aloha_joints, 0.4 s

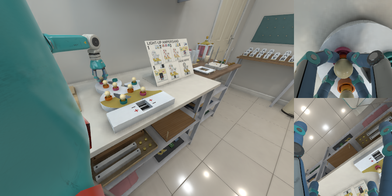R joints 99 16 -53 88 98 -109 5, 351 47 383, 0 0 -100, 0 100 0, 126, tips 0 -73 123, 72 0 123, 0 72 123, -72 0 123. L joints -8 64 15 72 -116 88 14, 268 715 58, 0 1 -100, 77 64 1, 19, tips 0 17 122, 16 0 121, 0 -16 121, -16 0 121. Torso joints 527. Base. Head 52 34. Camera 131 69 319, 51 65 -57, 78 -62 0
[-0.134, 1.121, 0.268, 1.253, -2.033, 1.532, 0.247, 0.15, 0.000, 0.017, 0.122, 0.016, 0.000, 0.121, 0.000, -0.016, 0.121, -0.016, 0.000, 0.121, 1.732, 0.272, -0.932, 1.541, 1.708, -1.903, 0.091, 1.00, 0.000, -0.073, 0.123, 0.072, 0.000, 0.123, 0.000, 0.072, 0.123, -0.072, 0.000, 0.123, 0.527, 0.000, 0.000, 0.000, 0.900, 0.600]

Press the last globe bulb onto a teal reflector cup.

[-0.138, 1.129, 0.274, 1.262, -2.026, 1.542, 0.253, 0.36, 0.000, 0.030, 0.122, 0.028, 0.000, 0.122, 0.000, -0.029, 0.123, -0.030, 0.000, 0.123, 1.731, 0.272, -0.932, 1.542, 1.708, -1.903, 0.092, 1.00, 0.000, -0.073, 0.123, 0.072, 0.000, 0.123, 0.000, 0.072, 0.123, -0.072, 0.000, 0.123, 0.527, 0.000, 0.000, 0.000, 0.898, 0.597]
